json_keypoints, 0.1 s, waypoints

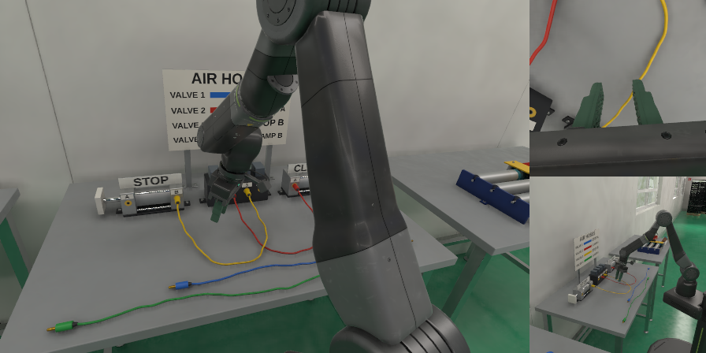R 456 338 954, 4 26 -97, -99 14 0, 32. Base. Camera -175 147 1423, 87 11 -47, 16 -98 7
{"arm": {"points": [451.4, 307.8, 1070.3, 482.1, 334.7, 954.4, 430.2, 342.2, 954.3]}, "base": [0.0, 0.0, 0.000]}

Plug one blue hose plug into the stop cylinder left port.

{"arm": {"points": [404.0, 320.5, 1071.3, 427.4, 353.4, 955.3, 375.2, 348.8, 955.3]}, "base": [-0.3, -0.1, 0.000]}
